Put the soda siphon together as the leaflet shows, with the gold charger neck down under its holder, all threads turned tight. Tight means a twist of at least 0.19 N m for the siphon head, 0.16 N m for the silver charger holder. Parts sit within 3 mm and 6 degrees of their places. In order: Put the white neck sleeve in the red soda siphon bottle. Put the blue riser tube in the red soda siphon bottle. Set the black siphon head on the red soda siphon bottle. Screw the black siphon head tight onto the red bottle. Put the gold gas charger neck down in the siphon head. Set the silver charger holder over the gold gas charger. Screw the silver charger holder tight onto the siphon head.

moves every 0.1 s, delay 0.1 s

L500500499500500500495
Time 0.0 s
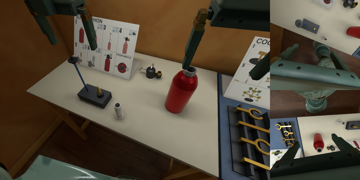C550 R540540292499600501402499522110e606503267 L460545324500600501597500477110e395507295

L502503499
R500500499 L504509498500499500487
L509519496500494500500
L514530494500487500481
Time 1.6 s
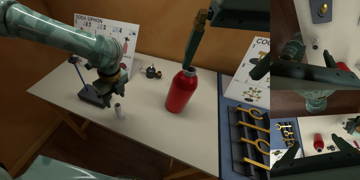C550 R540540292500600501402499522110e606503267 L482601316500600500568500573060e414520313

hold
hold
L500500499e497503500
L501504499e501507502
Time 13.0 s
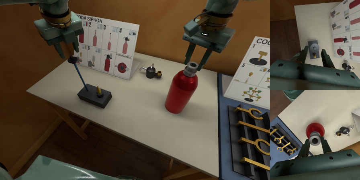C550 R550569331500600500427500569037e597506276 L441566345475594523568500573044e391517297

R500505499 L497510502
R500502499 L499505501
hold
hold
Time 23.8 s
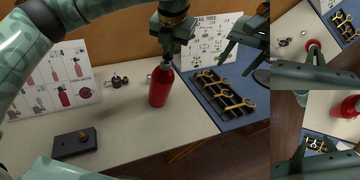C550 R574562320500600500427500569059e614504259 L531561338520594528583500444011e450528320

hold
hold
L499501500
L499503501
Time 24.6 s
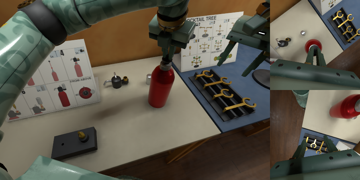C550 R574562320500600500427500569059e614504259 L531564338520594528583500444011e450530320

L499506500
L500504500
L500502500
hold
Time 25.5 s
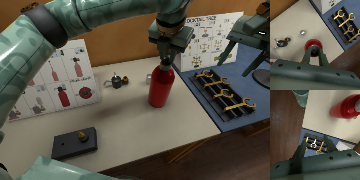C550 R574562320500600500427500569059e614504259 L531567338520594528583500444036e450532320

hold
L499493500
L499485500500500500504
L496479501
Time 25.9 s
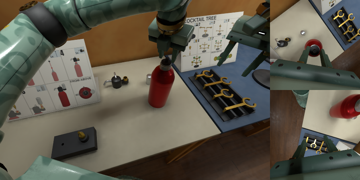C550 R574562320500600500427500569059e614504259 L531564338520594528583500444040e450531320

L491477503499498500509
L477486511497493499500
L463497518495486498511
L451508522491475497500e463504500
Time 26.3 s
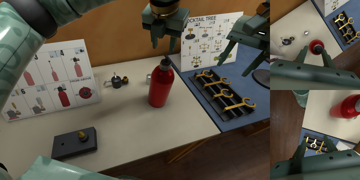C550 R574562320500600500427500569059e614504259 L524558342518595527586497450059e446526320

L446514524488466496512
L445519524487461496500
L447522523488459498510
L449528522488458499500
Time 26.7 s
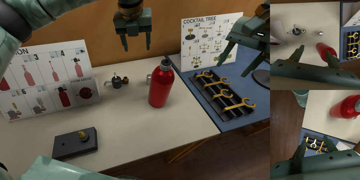C550 R574563320500600500427500569059e615504260 L501565352513598518599487500082e429528319

L452535521489458500500
L458543518490458501500
L465548514491459502500
L475551509493463503500
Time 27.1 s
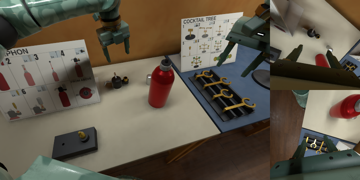C550 R574562320500600500427500569059e615504259 L482582361505600507579492561082e419532317

L483551506495469503500
L490544503497480502500
L496534500499490501500
L499524499500496501500
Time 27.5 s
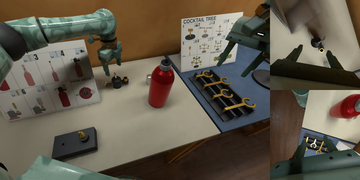C550 R574563320500600500427500569059e615504259 L475602363500600500549500587082e419540317

L500516499
L500508500
hold
hold
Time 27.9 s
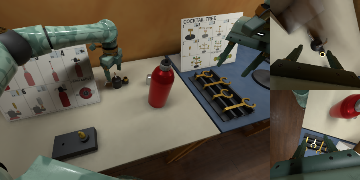C550 R574563320500600500427500569059e614504259 L475609363500600500547500588082e419543317

hold
L501504501
L502512502
L503522502
L502528502
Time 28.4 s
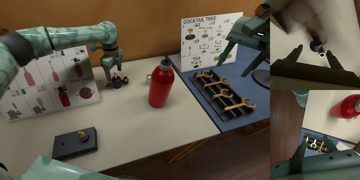C550 R574563320500600500427500569059e615504260 L475611364500600500548500588082e421545318

L501528501
L500525500
L500519499
L500512500
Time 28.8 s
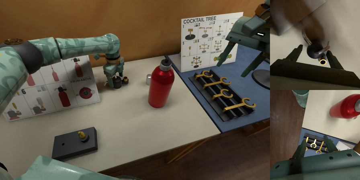C550 R574563320500600500427500569059e615504259 L476622364500600500548501588082e423551318

L500505500
hold
L500500499
L500500499500500500460
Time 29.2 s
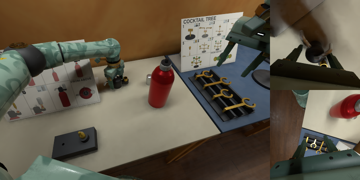C550 R574563320500600500427500569059e615504259 L476626365500600500548500588082e424553317

hold
hold
hold
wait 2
R498505500500501501505 L500492500
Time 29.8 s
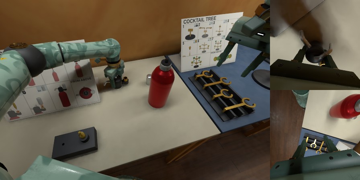C550 R574563320500600500427500569059e615504259 L476626365500600500548500588056e424553317

R495512502501502503517 L501482500
R490520504503508509500 L504467500500501500500
R485526505505514516512 L508454498500503500500
R483529506505520523500 L517445497500506500500
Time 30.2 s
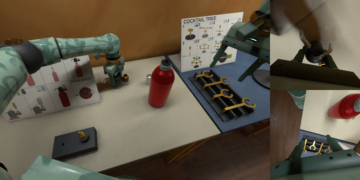C550 R572568321494600502431495572076e617508260 L477619365500600500548500588056e423550318

R483528507504523528511 L526442496499509500500
R482526507502524531500 L534445495499511500500
R482525507500523532511 L540448495500513500500
R482524507498522533500 L543450493500513500500
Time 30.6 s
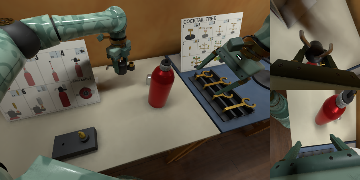C550 R564580324459590513465471589099e626525256 L487596363500600500558500581056e429538320

R482524508496521534500 L544452491500513500500
R482523508494518536500 L543452488500513500500
R482521507492516536500 L541452485500513499500
R482521507490514535500 L538452480500513499500
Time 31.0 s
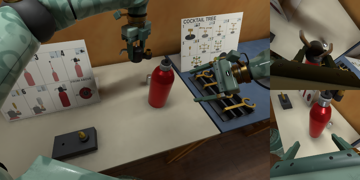C550 R556590328426562525508471595109e631545250 L505575360499600500573501568056e445527320

R481520508490511534500 L535451476500513500500
R482519508493508527500 L531453471500513500500
R482517507495505518500e485531505 L528457468500512500500
R483511506497502509500 L523471470500508500500
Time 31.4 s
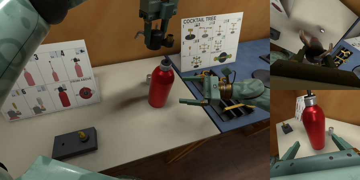C550 R548599331409528532532495595109e627565249 L521555350500600500585500552056e458515315

R486506504 L519488474500505500500
R492503502500500501500 L513509482500503499500e503507502
L508522489500502499500
L502523495
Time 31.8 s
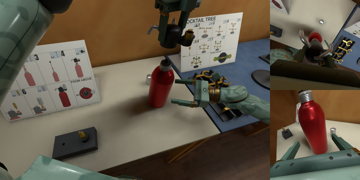C550 R543603333408521532533501594109e623570252 L529549339500600500590500544056e464511313

L500516498
L499508499
L500502499
hold
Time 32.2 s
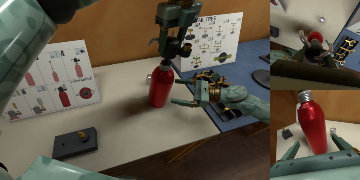C550 R543603333408521532533501594109e623570252 L530557338500600500590500543056e462515315

hold
hold
R495500502 L499502499
R488502505 L500506499500500501500
R479504509 L500510499
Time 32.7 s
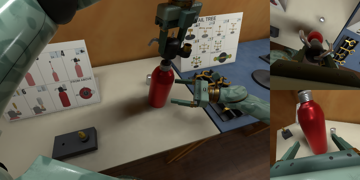C550 R542603333408521533533501594109e623571252 L530558338500600500590500543056e462516315

R473506511 L500511499
R470506511 L499510499
R472505509 L499508500
R479504507 L500504499
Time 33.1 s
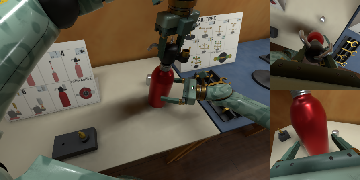C550 R531605338408521532533501594109e616574259 L530562337499600500590501543056e462518315

R487503504
R494501501 L500499499
hold
hold
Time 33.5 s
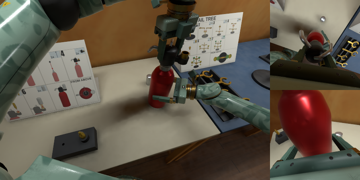C550 R525607340408521532533501594109e612576262 L530564337499600500590501543056e462519316

R500499500500501500472
hold
hold
hold
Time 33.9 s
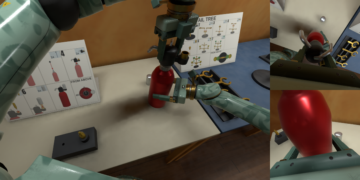C550 R525607340408521533534501594096e612576262 L530564337499600500590501543056e462519316

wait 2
L500501500
L500503500
L500504500
L500504500
L500506499
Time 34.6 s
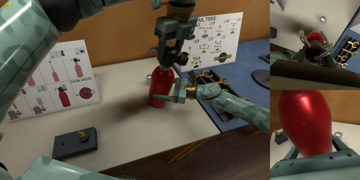C550 R525607340408521533534501594096e612576262 L530565338499600500590501543056e462520316

L500507499
L499505499
L499503499
hold
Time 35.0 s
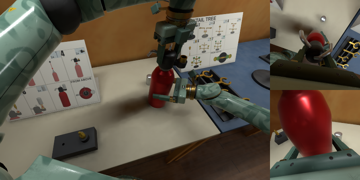C550 R525607340408521533534501594096e612576262 L530568338499600500590501543056e462522317

L500501500
hold
hold
L500501500500516500500
L500501500500534500500
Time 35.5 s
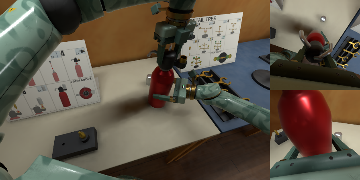C550 R525607340408521533534501594096e612576262 L530568338499600500591501541056e462522317

L499501499499546500500e501518503
L499502499499553500500
L499502499499557500500
L500502500500558500500
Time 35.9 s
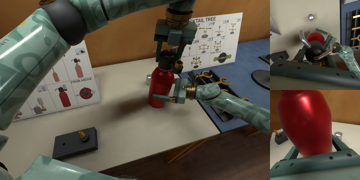C550 R525607340408521533534500594096e612576262 L530569338499600500596501471056e462528318

L500502500499558499500e504524501
L499502500499557499500
L500502499499557499500e501511501
L500502499499557499500e499502501
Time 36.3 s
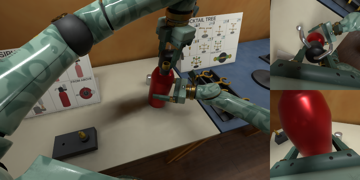C550 R525607340408521533534501594096e612576262 L530568338500600501541501409056e464536318

L500502499499557500500e499502500
L499501500498557500500e501502500
L499501500498557500500e500502500
L499501499498557500500e500501500
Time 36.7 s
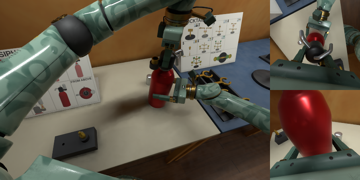C550 R525607340408521533534501594096e612576262 L530568338501600501458501409056e464537318

R500500499 L499502499498557500500e501501500
L500501499499557501500e500499499
L499501499499557501500e501500499
L499501500499557501500e501501499
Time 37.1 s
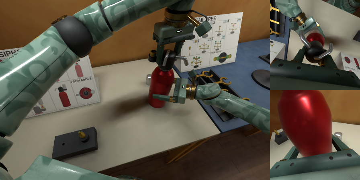C550 R525607340408521533534500594096e612576262 L530568338501600500404501473056e464537318

L499501500499556501500e501500499
L499501500500556501500e503497500
L500501500500557500500e502497500
L499501500500557500500e501499500
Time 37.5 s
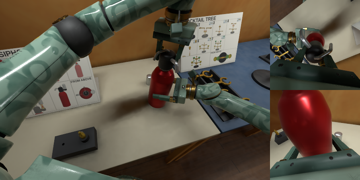C550 R525607340408521533534500594096e612576262 L530568338501600499416501555056e464537318

L500501500500557500500e500501499
L500501500500555500500e501502499
L500501500500549500500e502501500
L500501500500540500500e500501500
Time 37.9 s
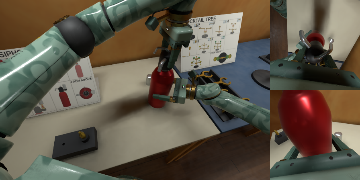C550 R525607340408521533534500594096e612576262 L530569338500600499484501599056e465537318

L499501500499523500500
hold
L500501500500501500500
hold
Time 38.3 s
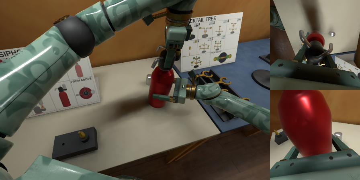C550 R525607340408521533534501594096e612576262 L530568338499600499513501599056e465537318

hold
L499501500499500500528
hold
L500501500500499500500
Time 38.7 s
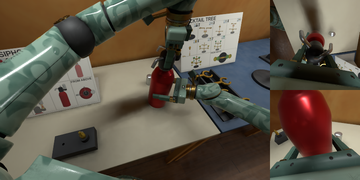C550 R525607340408521533534500594096e612576262 L530569338499600499514501599076e465537318

hold
L500498499
L500492499
L500484499
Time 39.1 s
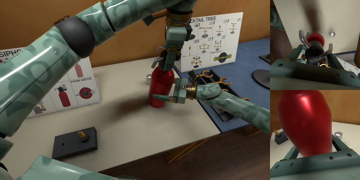C550 R525607340408521533534500594096e612576262 L530568338499600499513501599084e465537318

L500475500
L500471500500498500500
L500475499500485500500
L499483499501469500500
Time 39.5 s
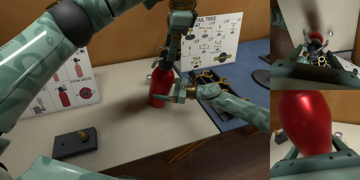C550 R525607340408521533534500594096e612576262 L530558338499600499509501600084e466529317

L499490500501456500500
L499495500500449500500
L500497500500446500500
L500498500501445500500
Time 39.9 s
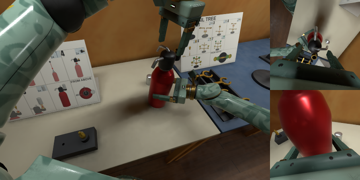C550 R525607340408521533534500594096e612576262 L530555338499600499445500583084e465520315

L500499499501445500500
L500500499500445500500
L500499500500445500500
L500499500500445500500
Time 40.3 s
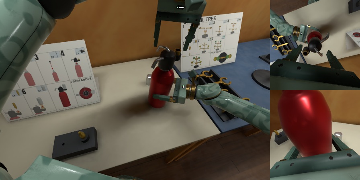C550 R525607340408521533534500594096e612576262 L530555338500600499401500515084e463513313

L500499499500445501500
L500499499500445501500e501491495
L500499499501445501500e500497498
L499500500501445500500e499500501
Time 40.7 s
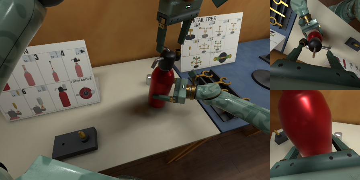C550 R525607340408521533534500594096e612576262 L530554338500600499422499437084e464507311

L499500500500445500500e499499500
L500500499500445500500e501501501
L500499499500445501500e501501500
L500499500500445501500e501500499
